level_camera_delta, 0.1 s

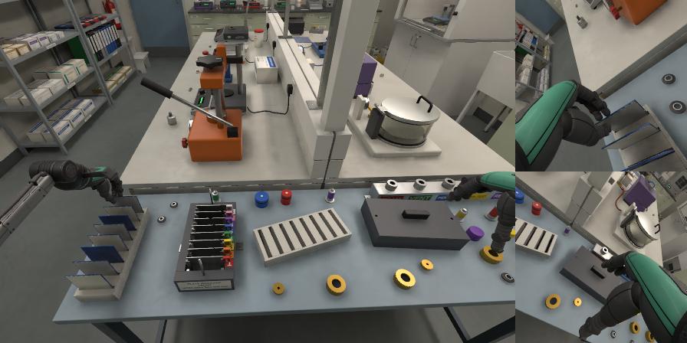R 411 372 291, -1 100 0, -4 0 100, 96, tips 15 -12 123, 21 106 124, 4 106 125, -13 107 122, -28 104 102. L -430 541 504, -1 100 1, 5 1 -100, 9, tips 15 -35 124, 24 -59 126, 7 -59 125, -10 -41 66, -22 -39 60. Base. Head -2 41. Camera 649, 0 66 75, 100 0 0

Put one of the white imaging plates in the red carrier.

R500500500t500500500i500500500r500500500 L500500499500500500498t500498500i500503499m500502500r500500500l500500500 B500500500
